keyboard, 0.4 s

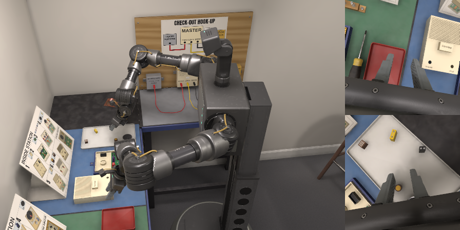R -331 1295 1489, -46 86 22, 43 0 90, 31. L -278 1227 967, -47 88 -6, -13 0 99, 36. Base. Camera 1382, 0 63 78, 100 0 0

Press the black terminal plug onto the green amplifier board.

R> a14 f19 w58 e9 l1
